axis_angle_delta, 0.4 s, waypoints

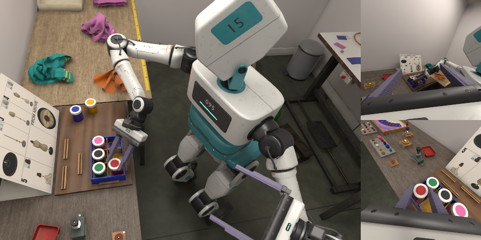R 497 -94 102, 64 24 -73, 35 -93 0, 48. L 352 295 424, 39 -92 -7, -83 -39 40, 128. Base. Camera 646 393 1042, -42 -45 -79, -81 57 10

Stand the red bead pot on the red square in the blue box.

right position: 0.0 -0.1 -1.6; gripper: 6.3
left position: 0.0 0.0 0.0
base: 0.0 0.0 0.0
